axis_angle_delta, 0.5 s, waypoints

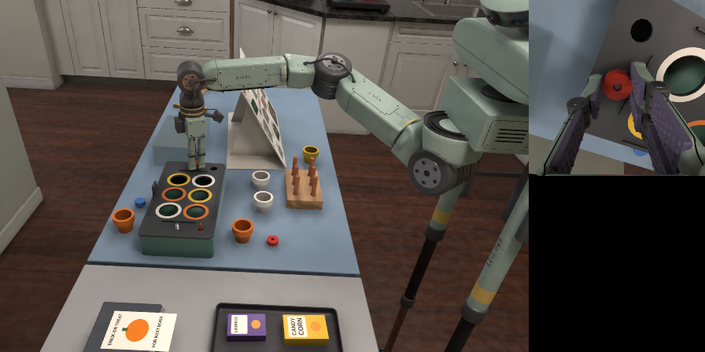R 819 -211 90, 0 0 -100, -41 91 0, 27. Base. Camera 636 783 710, -1 -83 -55, -100 -2 5

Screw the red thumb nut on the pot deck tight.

rotation: 0.01 0.00 1.00 28.5; gripper: 4.2
base: 0.0 0.0 0.0
